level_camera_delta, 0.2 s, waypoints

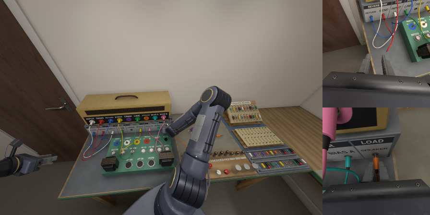R 55 711 538, -6 80 60, 100 0 9, 13. L -564 555 247, 15 80 59, 97 0 -24, 28. Base. Head -40 41. Camera 760, 0 66 75, 100 0 0

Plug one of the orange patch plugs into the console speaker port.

R500500505501500500488 L500500501500500500500 B500500500
